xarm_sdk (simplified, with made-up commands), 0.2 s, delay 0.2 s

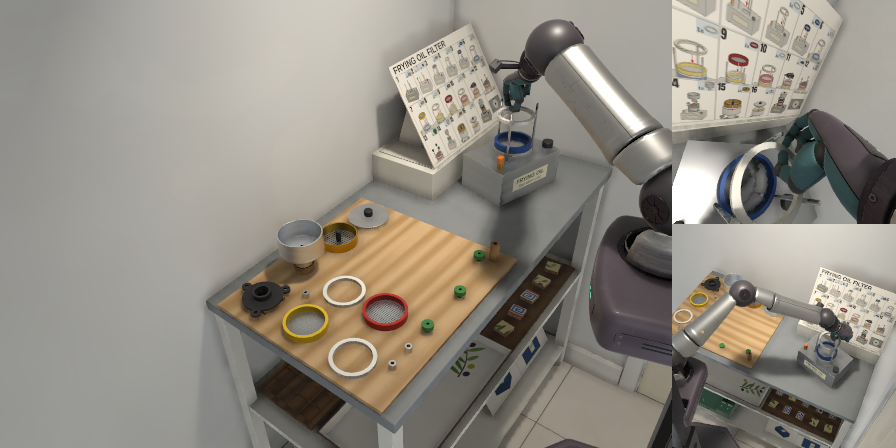R 424 -631 1068, 0 0 -100, 50 -86 0, 0, tips 18 36 106, 19 56 107, 6 45 63, -10 43 56, -22 42 51. Base. Camera 198 854 1769, 39 -71 -59, -90 -42 -8
arm.set_servo_cartesian([423.8, -631.5, 1067.8, 179.9, 0.2, 30.3])
arm.set_gripper_position(0)
arm.move_thumb(17.9, 36.3, 106.1)
arm.move_index(18.9, 55.6, 107.2)
arm.move_middle(6.2, 45.3, 62.8)
arm.move_ring(-10.1, 42.8, 55.9)
arm.move_little(-21.7, 41.6, 50.7)
base.move(0.0, 0.0, 0.0)

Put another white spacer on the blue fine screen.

arm.set_servo_cartesian([423.1, -631.5, 1004.7, 179.8, 0.2, 30.3])
arm.move_thumb(18.4, 41.0, 103.9)
arm.move_index(19.7, 51.2, 105.0)
arm.move_middle(6.2, 44.5, 62.4)
arm.move_ring(-10.2, 43.1, 55.7)
arm.move_little(-21.0, 40.8, 51.4)
base.move(0.0, 0.1, 0.0)
